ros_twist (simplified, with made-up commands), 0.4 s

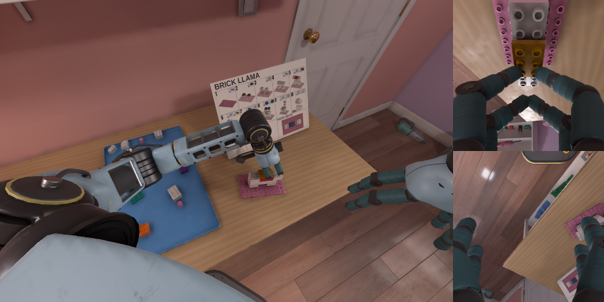R 360 -160 320, 0 0 -100, 0 100 0, 112, tips 19 -66 131, 19 66 131, -19 66 131, -19 -66 131. L 500 66 100, 21 -33 -92, 82 57 -2, 13, tips 18 14 130, 19 -15 131, -19 -5 127, -19 5 128. Base. Camera 119 36 643, 54 30 -79, 48 -88 0

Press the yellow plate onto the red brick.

right_twist: {linear: {x: 0.000, y: 0.000, z: 0.000}, angular: {x: 0.00, y: 0.00, z: 0.00}}
right_gripper: {position: 0.112}
right_thumb: {thumb_x: 0.000, thumb_y: 0.000, thumb_z: 0.000}
right_index: {index_x: 0.000, index_y: 0.000, index_z: 0.000}
right_middle: {middle_x: 0.000, middle_y: 0.000, middle_z: 0.000}
right_ring: {ring_x: 0.000, ring_y: 0.000, ring_z: 0.000}
left_twist: {linear: {x: -0.001, y: -0.003, z: -0.016}, angular: {x: 0.00, y: 0.00, z: 0.00}}
left_gripper: {position: 0.000}
left_thumb: {thumb_x: 0.000, thumb_y: -0.019, thumb_z: -0.014}
left_index: {index_x: 0.000, index_y: 0.021, index_z: -0.022}
left_middle: {middle_x: 0.000, middle_y: 0.024, middle_z: -0.021}
left_ring: {ring_x: 0.000, ring_y: -0.021, ring_z: -0.021}
cmd_vel: {linear: {x: 0.000, y: 0.000}, angular: {z: 0.000}}
